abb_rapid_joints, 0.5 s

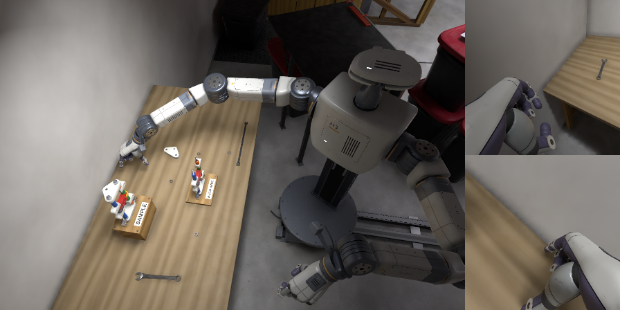R joints 81 63 -93 46 85 -40 32, 650 -665 51, 14 12 -98, 76 -65 3, 67, tips 15 -9 124, 15 102 125, 7 44 74, -10 40 66, -22 39 59. L joints 95 46 -76 96 77 -67 57, 632 138 278, 2 -36 -93, -100 4 -4, 14, tips 17 -26 107, 17 -68 108, 6 -43 74, -10 -40 66, -22 -39 60. Torso joints 607. Base. Camera 840 169 1157, -39 -40 -83, -68 73 -4
T_ROB_R: MoveAbsJ [80.6,62.9,-93.3,45.8,85.0,-39.7,31.6], vmax, fine, tool0;
T_ROB_R: g_MoveTo 67.3;
T_ROB_R: Set_thumb [15.4,-9.0,123.8];
T_ROB_R: Set_index [15.1,102.5,124.8];
T_ROB_R: Set_middle [6.6,44.0,73.7];
T_ROB_R: Set_ring [-9.8,40.0,66.1];
T_ROB_R: Set_little [-21.6,38.6,59.1];
T_ROB_L: MoveAbsJ [95.0,45.6,-75.9,96.1,77.2,-67.2,57.3], vmax, fine, tool0;
T_ROB_L: g_MoveTo 14.1;
T_ROB_L: Set_thumb [17.4,-26.5,106.7];
T_ROB_L: Set_index [17.2,-67.6,107.8];
T_ROB_L: Set_middle [6.4,-43.4,74.0];
T_ROB_L: Set_ring [-10.1,-39.9,66.2];
T_ROB_L: Set_little [-21.7,-38.8,59.7];
Set_torso [607.0];
Set_base [0.0,0.0,0.0];

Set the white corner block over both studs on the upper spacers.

T_ROB_R: MoveAbsJ [86.5,74.6,-101.4,71.9,59.6,-48.9,80.0], vmax, fine, tool0;
T_ROB_R: g_MoveTo 67.1;
T_ROB_R: Set_thumb [15.4,-8.7,123.9];
T_ROB_R: Set_index [15.0,102.3,124.5];
T_ROB_R: Set_middle [6.6,44.1,73.6];
T_ROB_R: Set_ring [-9.9,40.1,65.7];
T_ROB_R: Set_little [-21.4,38.6,59.2];
T_ROB_L: MoveAbsJ [95.0,45.6,-75.8,96.1,77.2,-67.2,57.3], vmax, fine, tool0;
T_ROB_L: Set_thumb [17.2,-26.0,106.5];
T_ROB_L: Set_index [17.1,-67.7,107.5];
T_ROB_L: Set_middle [6.4,-43.5,74.2];
T_ROB_L: Set_ring [-10.2,-39.8,66.2];
T_ROB_L: Set_little [-21.4,-38.8,59.7];
